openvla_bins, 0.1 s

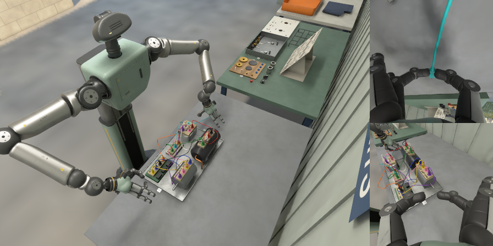R -183 265 1100, 79 3 61, 45 64 -63, 21, tips 0 -20 129, 23 101 131, 0 18 130, -23 101 131. L 200 -47 1654, 36 51 78, -49 -61 62, 6, tips 0 14 128, 23 -95 135, 0 -10 130, -23 -88 141. Base. Camera 1247, -4 -66 -75

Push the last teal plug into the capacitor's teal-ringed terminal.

128 128 128 128 128 128 42 128 128 128 128 128 128 128 128 128 128 128 128 125 116 112 114 117 133 0 128 128 127 128 129 129 128 129 127 128 128 128 128 128 128
